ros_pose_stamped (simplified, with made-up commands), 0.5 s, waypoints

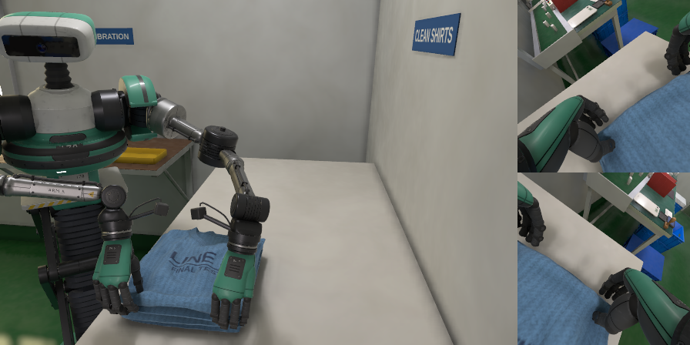R 497 70 62, -17 26 -95, 81 -51 -29, 32, tips 15 24 125, 21 71 126, 5 71 126, -13 75 123, -29 73 110. L 617 225 59, -31 7 -95, -72 63 28, 33, tips 15 -23 125, 21 -71 126, 4 -72 127, -14 -72 123, -29 -73 110. Base. Camera 1248 -29 589, -84 44 -32, 47 88 0
right_pose: {position: {x: 0.4970, y: 0.0702, z: 0.0623}, orientation: {x: -0.870, y: -0.466, z: 0.013, w: 0.159}}
right_gripper: {position: 0.0317}
right_thumb: {thumb_x: 0.0154, thumb_y: 0.0243, thumb_z: 0.1246}
right_index: {index_x: 0.0210, index_y: 0.0709, index_z: 0.1257}
right_middle: {middle_x: 0.0046, middle_y: 0.0711, middle_z: 0.1260}
right_ring: {ring_x: -0.0133, ring_y: 0.0747, ring_z: 0.1233}
right_little: {little_x: -0.0291, little_y: 0.0734, little_z: 0.1101}
left_pose: {position: {x: 0.6169, y: 0.2253, z: 0.0589}, orientation: {x: 0.419, y: -0.894, z: -0.098, w: 0.125}}
left_gripper: {position: 0.0331}
left_thumb: {thumb_x: 0.0152, thumb_y: -0.0233, thumb_z: 0.1245}
left_index: {index_x: 0.0210, index_y: -0.0710, index_z: 0.1263}
left_middle: {middle_x: 0.0039, middle_y: -0.0719, middle_z: 0.1268}
left_ring: {ring_x: -0.0135, ring_y: -0.0718, ring_z: 0.1226}
left_little: {little_x: -0.0293, little_y: -0.0732, little_z: 0.1104}
base: {forward: 0.0000, left: 0.0000, turn_left: 0.000}

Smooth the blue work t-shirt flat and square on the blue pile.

right_pose: {position: {x: 0.5026, y: 0.0671, z: 0.0568}, orientation: {x: -0.870, y: -0.460, z: 0.021, w: 0.176}}
right_gripper: {position: 0.0479}
right_thumb: {thumb_x: 0.0152, thumb_y: 0.0155, thumb_z: 0.1242}
right_index: {index_x: 0.0211, index_y: 0.0780, index_z: 0.1256}
right_middle: {middle_x: 0.0040, middle_y: 0.0779, middle_z: 0.1252}
right_ring: {ring_x: -0.0123, ring_y: 0.0787, ring_z: 0.1213}
right_little: {little_x: -0.0271, little_y: 0.0804, little_z: 0.1090}
left_pose: {position: {x: 0.6222, y: 0.2203, z: 0.0536}, orientation: {x: 0.419, y: -0.891, z: -0.117, w: 0.129}}
left_gripper: {position: 0.0485}
left_thumb: {thumb_x: 0.0150, thumb_y: -0.0148, thumb_z: 0.1246}
left_index: {index_x: 0.0202, index_y: -0.0785, index_z: 0.1245}
left_middle: {middle_x: 0.0037, middle_y: -0.0774, middle_z: 0.1257}
left_ring: {ring_x: -0.0125, ring_y: -0.0788, ring_z: 0.1216}
left_little: {little_x: -0.0273, little_y: -0.0803, little_z: 0.1094}
base: {forward: -0.0001, left: 0.0001, turn_left: 0.000}
